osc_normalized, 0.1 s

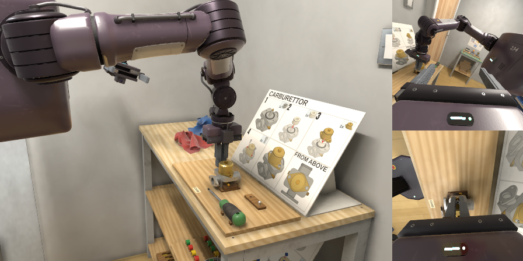R 550 -112 73, 0 0 -100, 96 -26 0, 8. L 391 178 326, -14 -99 -7, -94 11 33, 110. Base. Camera -20 -769 427, 56 78 -28, 81 -58 1

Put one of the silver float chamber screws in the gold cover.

[-0.002, 0.007, -0.006, 0.000, 0.000, 0.000, 0.59, 0.000, 0.000, 0.000, 0.000, 0.000, 0.000, -1.00, 0.000, 0.000, 0.000]
